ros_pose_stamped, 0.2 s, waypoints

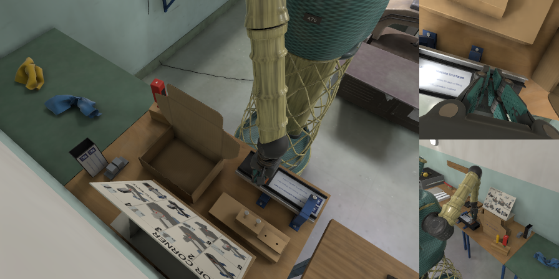R 672 78 113, 0 0 -100, -10 -99 0, 9. Base. Camera 1102 125 988, -46 -27 -84, -51 86 0
pose: {position: {x: 0.6715, y: 0.0776, z: 0.1126}, orientation: {x: 0.999, y: -0.051, z: 0.000, w: 0.001}}
gripper: {position: 0.0095}
base: {forward: 0.0000, left: 0.0000, turn_left: 0.000}

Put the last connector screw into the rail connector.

pose: {position: {x: 0.6707, y: 0.0777, z: 0.1124}, orientation: {x: 0.999, y: -0.051, z: 0.000, w: 0.001}}
gripper: {position: 0.0245}
base: {forward: 0.0002, left: 0.0000, turn_left: 0.000}
